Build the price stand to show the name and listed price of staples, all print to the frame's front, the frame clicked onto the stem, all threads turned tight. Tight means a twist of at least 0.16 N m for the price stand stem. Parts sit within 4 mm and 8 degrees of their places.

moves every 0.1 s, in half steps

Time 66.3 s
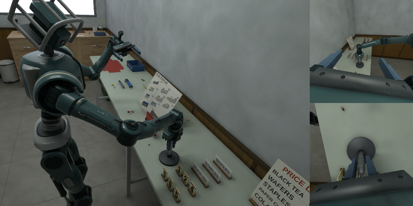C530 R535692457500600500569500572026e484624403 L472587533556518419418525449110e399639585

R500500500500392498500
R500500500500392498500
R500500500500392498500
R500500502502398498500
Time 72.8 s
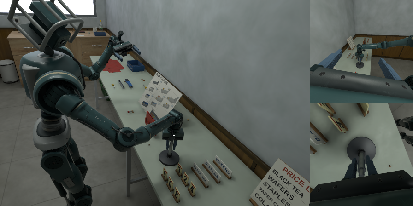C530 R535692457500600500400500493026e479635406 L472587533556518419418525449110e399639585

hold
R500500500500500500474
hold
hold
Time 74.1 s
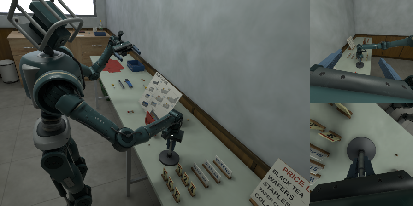C530 R535692457500600500408500540018e478637407 L472587533556518419418525449110e399639585

hold
hold
R500500500500500500500
hold
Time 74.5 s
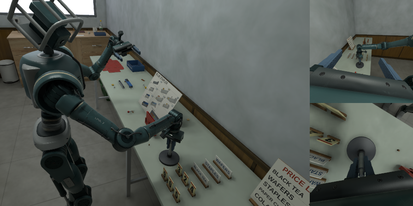C530 R535692457500600500412500548017e478637407 L472587533556518419418525449110e399639585

hold
hold
hold
R502500500500500500518
hold
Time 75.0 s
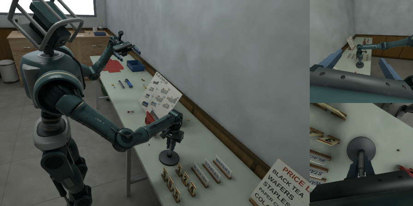C530 R535692457500600500412500548022e478637407 L472587533556518419418525449110e399639585

hold
hold
R500502500500482500500
R500504500500440500500
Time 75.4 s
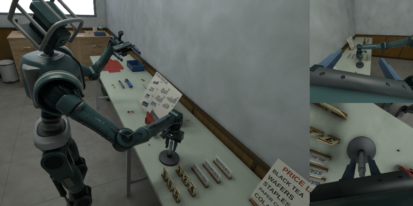C530 R535692457500600500410500544035e478637407 L472587533556518419418525449110e399639585

R500504498500404498500
R500502500500390498500
R500500500500386498500
R500498502500386498500e509480492
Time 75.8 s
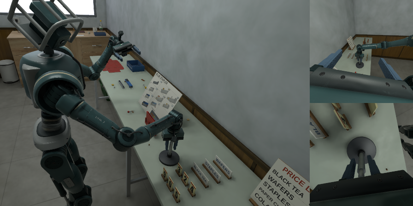C530 R535693457500600500404500472035e479635406 L472587533556518419418525449110e399639585

R500500500500386498500
R500500500500388498500
R500500500500388498500
R500500500500388498500
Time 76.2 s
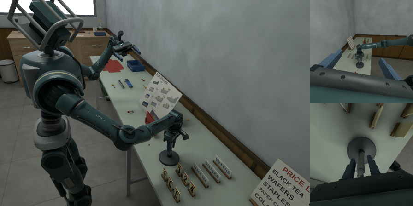C530 R535693457500600500454500411035e480632405 L472587533556518419418525449110e399639585

R500500500500386498500
R500500500500386498500e508484497
R500500500500386498500
R500498500500388498500
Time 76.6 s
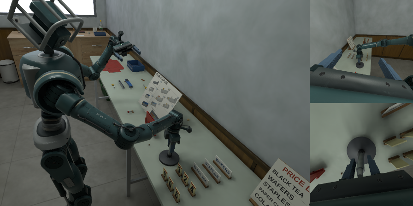C530 R535693457500600500533500405035e481629404 L472587533556518419418525449110e399639585

R498494500500406498500
R500482500500440498500
R500462502500466500500
R498440502500474500500
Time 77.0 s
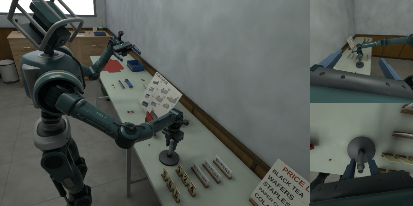C530 R535690457500600500572500430035e482627403 L472587533556518419418525449110e399639585

R494430509500470500500
R488434525500466500500
R480448544500462500500
R473466564500462500500e514484530
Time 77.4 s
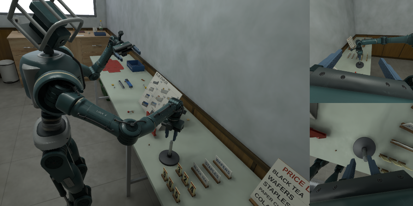C530 R533676461500600500587500451035e484622403 L472587533556518419418525449110e399639585

R467480577500462500500
R464486582500462500500
R462488584500462500500
R464490584500462500500
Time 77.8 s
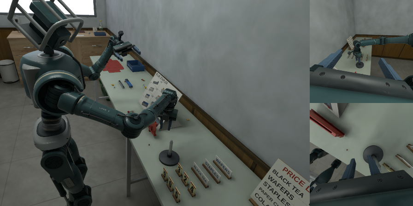C530 R526672478500600500597500477035e486621413 L472587533556518419418525449110e399639585

R464494584500462500500
R464500584500462500500
R464504584500462500500
R464506584502464498500
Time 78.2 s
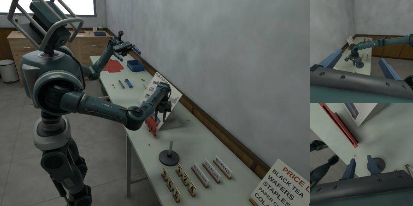C530 R519672493500600500600500501035e487621427 L472587533556518419418525449110e399639585

R464508584502464498500
R464510582502462500500e492492569
R469512577502466500500
R475520562500472500500
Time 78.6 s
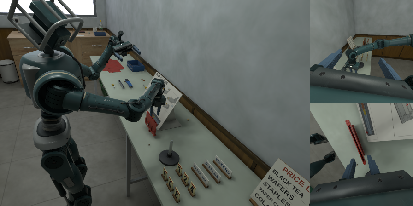C530 R511674512500600501595500531035e485620440 L472587533556518419418525449110e399639585

R481524542500482500500
R490522524500490500500
R496516509
R498508502
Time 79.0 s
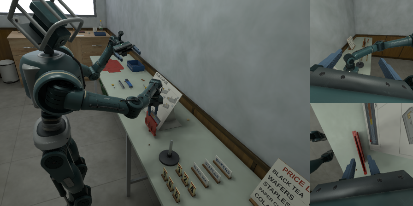C530 R509678518500600500592500539035e483621447 L472587533556518419418525449110e399639585

R500504500502500500500
hold
hold
R500514500
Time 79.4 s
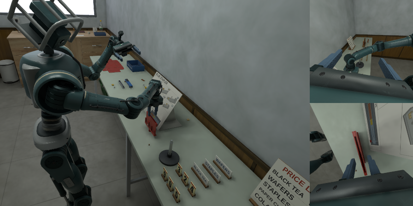C530 R509678518500600501592499540035e483622446 L472587533556518419418525449110e399639585

R500530500498498500500
R498546500
R498550500
R500548500
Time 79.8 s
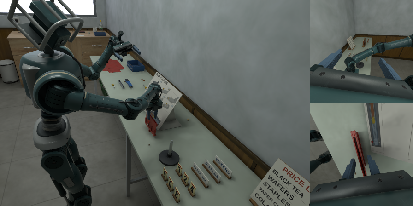C530 R508685518500600500591500540035e481625448 L472587533556518419418525449110e399639585

R502540500
R500526500
R498516500
R500506500
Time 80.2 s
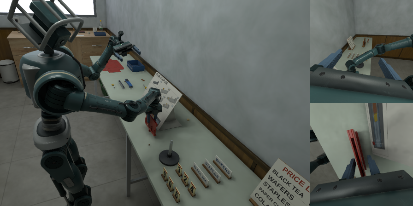C530 R508693518500600500591500541035e479628449 L472587533556518419418525449110e399639585

hold
hold
R500500500500500500465
hold
hold
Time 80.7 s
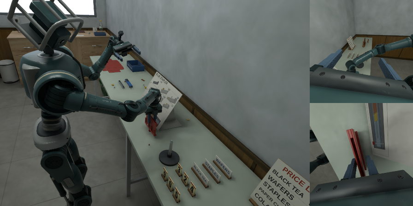C530 R508693518500600500591500541029e479628449 L472587533556518419418525449110e399639585

hold
hold
hold
R500496500
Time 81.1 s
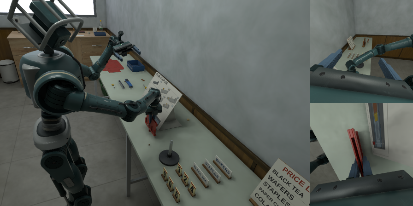C530 R508693518500600500591500541011e479628449 L472587533556518419418525449110e399639585

R500488500
R500474500
R500460500
R500454502
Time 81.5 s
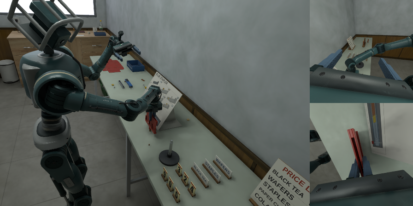C530 R508687518500600500591500540011e481626448 L472587533556518419418525449110e399639585

R500460500
R500472500
hold
R500496500
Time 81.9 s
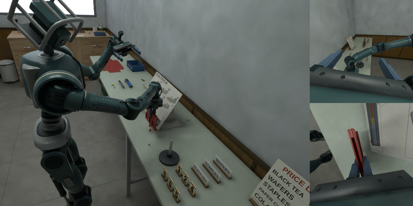C530 R508682518500600500591500540011e482624447 L472587533556518419418525449110e399639585

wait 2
R507488484
R517474469
R529458448e521482449
R535448435e523476439
